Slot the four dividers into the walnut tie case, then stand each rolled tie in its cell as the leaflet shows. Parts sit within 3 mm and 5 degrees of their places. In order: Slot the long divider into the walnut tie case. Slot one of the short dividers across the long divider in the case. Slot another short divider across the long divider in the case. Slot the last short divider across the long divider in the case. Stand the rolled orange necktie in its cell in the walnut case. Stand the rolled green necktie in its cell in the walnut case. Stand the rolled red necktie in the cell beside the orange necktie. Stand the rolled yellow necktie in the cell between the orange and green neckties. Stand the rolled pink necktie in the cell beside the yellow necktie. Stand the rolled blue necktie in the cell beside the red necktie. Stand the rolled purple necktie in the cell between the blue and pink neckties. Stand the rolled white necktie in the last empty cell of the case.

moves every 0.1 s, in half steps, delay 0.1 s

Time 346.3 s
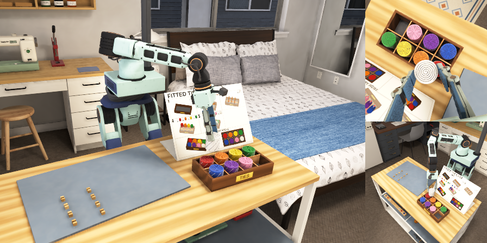C525 R539632510526596492470500405054e437557542

R604502501
R604502503
R604502503
R604506503e610528532
R600512502
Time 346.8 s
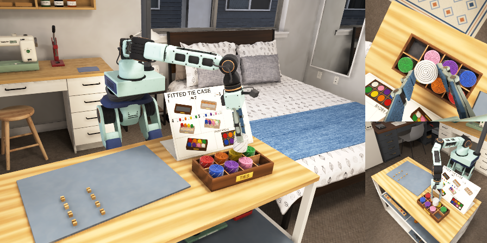C525 R567632511526596492470501405054e466561546

R577522500
R553524498
R526516497
hold
hold
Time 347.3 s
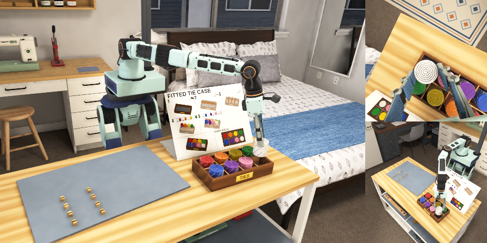C525 R585637512526596492470500405054e487568555

hold
R499518498501500502500
R502536499
R504550501
R502552499
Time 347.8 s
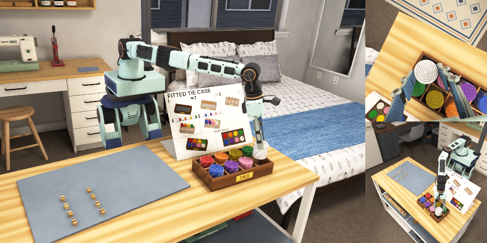C525 R585641511526596492470500405054e488570556

R500552500
R499550498
R500540500
R500526500
R498512501
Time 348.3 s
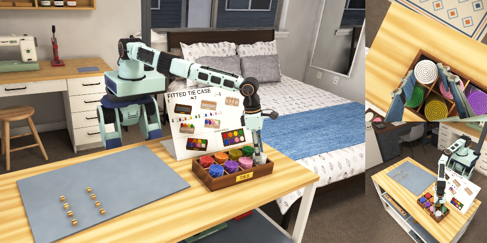C525 R586654511526596492470500405054e489577556

Re500510500
hold
hold
R500504500501500502522
hold
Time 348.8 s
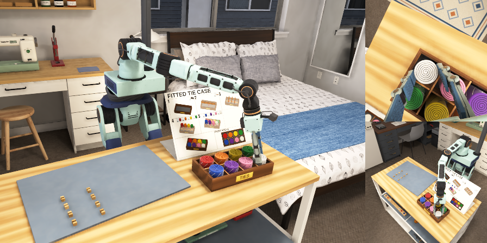C525 R586655511526596492470500405054e489578556

hold
hold
hold
hold
R500496500
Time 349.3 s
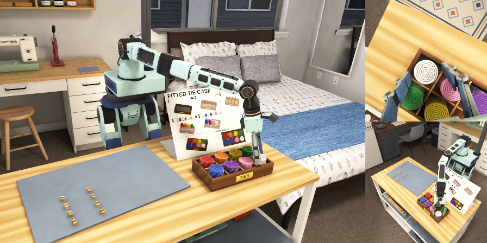C525 R586656511526596492470500405076e490578556

R500478500
R498456501e488482495
R486434502
R471420501
R454418504502500508500
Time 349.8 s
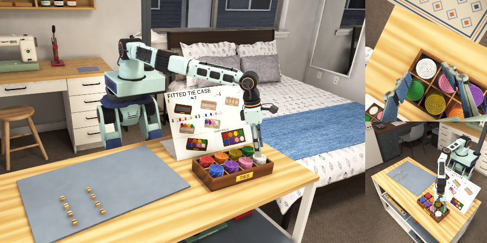C525 R584645512526596491470499405076e487574555

R442428509507500517500
R437436511508500521500
R434440509507500519500e484464496
R444452507506500515500e482476496
R458466507505500511500
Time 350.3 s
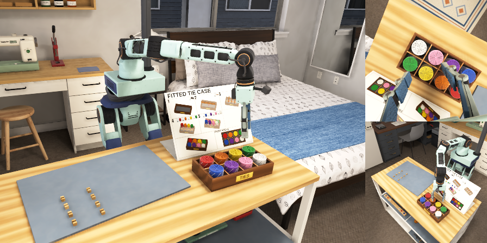C525 R568626514512599495470499405076e479560552

R477484506504500507500
R492496502
hold
hold
hold
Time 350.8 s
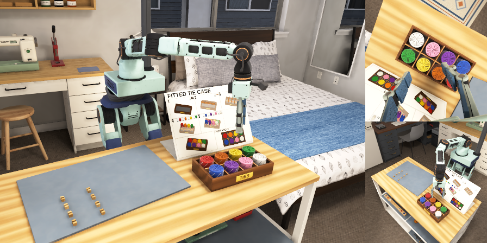C525 R564623514508600497470500405076e477557551

hold
hold
hold
hold
hold
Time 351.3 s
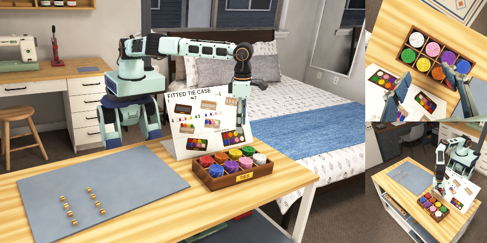C525 R564623514508600497470500405076e477558552

hold
hold
hold
hold
hold
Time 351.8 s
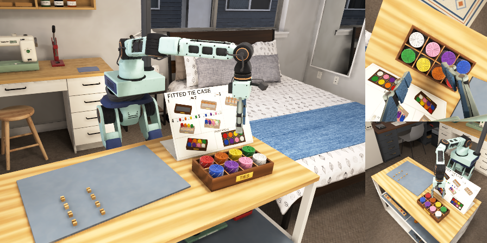C525 R564623514508600497470500405076e477558552

done
